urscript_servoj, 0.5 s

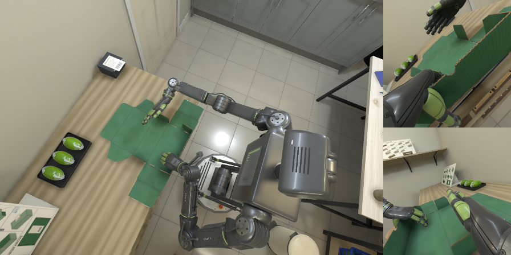R joints 51 16 -19 45 98 -88 -27, 552 -93 948, -50 69 -53, 70 68 23, 30, tips 56 104 74, 27 143 97, 4 153 102, -18 144 98, -40 123 85. L joints 31 30 -56 124 12 -86 51, 417 66 862, 8 -1 -100, -97 23 -8, 96, tips 15 8 123, 21 -106 124, 4 -108 125, -13 -107 121, -28 -104 102. Torso joints 433. Base. Camera 348 190 1885, 5 -32 -94, -92 -39 9
servoj([0.8988, 0.2817, -0.3338, 0.7863, 1.7158, -1.5438, -0.4766]) # right
rq_move(177) # right
set_thumb([0.056, 0.104, 0.074]) # right
set_index([0.027, 0.143, 0.097]) # right
set_middle([0.004, 0.153, 0.102]) # right
set_ring([-0.018, 0.144, 0.098]) # right
set_little([-0.040, 0.123, 0.085]) # right
servoj([0.5383, 0.5231, -0.9742, 2.1710, 0.2077, -1.5036, 0.8864]) # left
rq_move(0) # left
set_thumb([0.015, 0.008, 0.123]) # left
set_index([0.021, -0.106, 0.124]) # left
set_middle([0.004, -0.108, 0.125]) # left
set_ring([-0.013, -0.107, 0.121]) # left
set_little([-0.028, -0.104, 0.102]) # left
set_torso([0.433])
set_base([0.000, 0.000, 0.0000])

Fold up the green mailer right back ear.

servoj([0.9622, 0.2405, -0.3371, 0.6124, 1.7237, -1.5701, -0.4847]) # right
rq_move(175) # right
set_middle([0.005, 0.154, 0.101]) # right
set_ring([-0.017, 0.145, 0.098]) # right
servoj([0.5427, 0.5163, -0.9728, 2.1331, 0.2690, -1.5148, 0.8691]) # left
rq_move(30) # left
set_index([0.021, -0.107, 0.124]) # left
set_middle([0.006, -0.095, 0.128]) # left
set_little([-0.028, -0.105, 0.102]) # left
set_base([0.000, 0.000, 0.0002])
